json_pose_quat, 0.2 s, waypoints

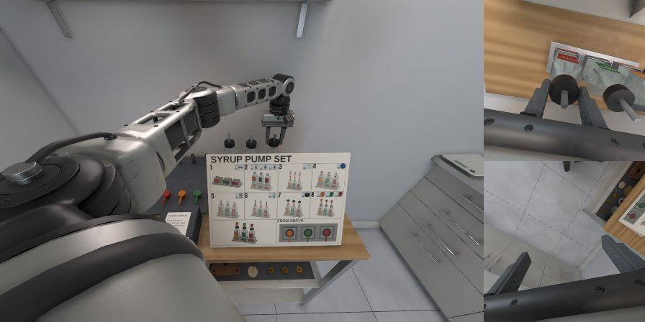R 370 -284 432, 0 0 -100, 0 100 0, 110. L 584 352 196, 0 0 -100, -67 74 0, 42. Base. Head 44 40. Camera 101 60 546, 55 54 -64, 70 -71 0
{"right": {"position": [0.370, -0.284, 0.432], "rotation": [0.000, 0.001, 1.000, 0.000], "gripper": 0.110}, "left": {"position": [0.584, 0.352, 0.196], "rotation": [0.000, -0.360, 0.933, -0.001], "gripper": 0.042}, "base": [0.000, 0.000, 0.000], "head": [0.776, 0.690]}

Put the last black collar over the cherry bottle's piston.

{"right": {"position": [0.371, -0.284, 0.432]}, "left": {"position": [0.584, 0.352, 0.193], "rotation": [0.000, -0.327, 0.945, -0.001], "gripper": 0.036}, "head": [0.773, 0.690]}
